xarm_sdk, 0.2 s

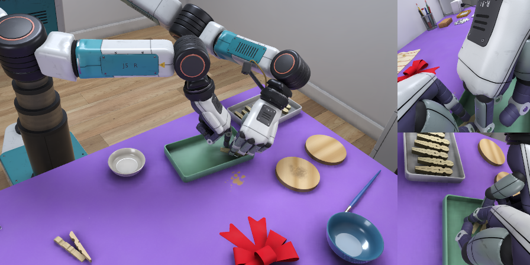R 599 211 788, -22 -22 -95, 69 66 -31, 0, tips 33 78 94, 29 111 115, 5 29 74, -8 26 69, -19 28 64. L 666 256 782, -27 -21 -94, -59 81 -1, 0, tips 19 -41 121, 17 -59 122, 7 -32 70, -8 -29 64, -17 -31 57. Camera 1066 -221 1357, -56 51 -66, 61 79 9
right.set_servo_cartesian([599.2, 211.3, 788.4, -161.8, 0.3, 133.9])
right.set_gripper_position(0)
right.move_thumb(32.5, 77.8, 94.1)
right.move_index(28.9, 110.8, 115.1)
right.move_middle(5.3, 28.7, 74.2)
right.move_ring(-8.4, 26.1, 69.1)
right.move_little(-19.1, 28.2, 63.9)
left.set_servo_cartesian([665.9, 255.6, 782.5, -179.2, -20.1, -143.9])
left.set_gripper_position(0)
left.move_thumb(18.9, -41.0, 121.1)
left.move_index(16.9, -58.8, 121.7)
left.move_middle(6.7, -32.3, 70.4)
left.move_ring(-7.7, -28.8, 64.4)
left.move_little(-16.8, -30.6, 56.5)

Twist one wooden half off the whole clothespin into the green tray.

right.set_servo_cartesian([597.2, 209.7, 780.7, -159.8, 0.5, 134.1])
right.move_thumb(32.4, 78.1, 94.5)
right.move_index(30.6, 108.6, 116.2)
right.move_middle(5.3, 28.5, 74.5)
right.move_ring(-8.7, 25.6, 68.7)
right.move_little(-18.1, 28.5, 64.6)
left.set_servo_cartesian([667.5, 259.6, 779.9, -179.2, -20.1, -144.0])
left.set_gripper_position(3)
left.move_thumb(17.5, -66.9, 106.6)
left.move_index(20.5, -33.5, 111.1)
left.move_middle(6.7, -32.0, 70.8)
left.move_ring(-8.1, -28.2, 63.2)
left.move_little(-16.3, -30.5, 57.3)
